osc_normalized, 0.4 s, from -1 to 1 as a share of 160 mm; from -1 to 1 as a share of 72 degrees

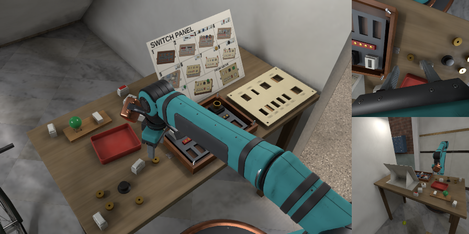R 408 -61 924, 6 1 -100, -27 96 -1, 59. Base. Camera -13 387 1710, 42 -55 -72, -78 -62 2

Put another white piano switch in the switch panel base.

[0.137, 0.272, -0.151, -0.005, 0.035, -0.121, -0.07, 0.000, 0.000, 0.000]
